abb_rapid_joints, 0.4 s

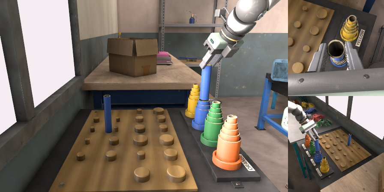R joints -21 5 -7 122 -48 55 108, 470 -36 247, 27 -57 -77, -91 -42 0, 31. Torso joints 469. Base. Camera 723 696 363, -4 -95 -30, -100 4 0
MoveAbsJ [-20.6,5.0,-7.0,121.6,-47.9,55.5,107.7], vmax, fine, tool0;
g_MoveTo 31.4;
Set_torso [468.7];
Set_base [0.0,0.0,0.0];

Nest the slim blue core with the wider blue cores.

MoveAbsJ [-20.6,6.8,-7.2,123.5,-49.6,52.9,110.9], vmax, fine, tool0;
g_MoveTo 28.8;
Set_base [0.0,0.1,0.0];
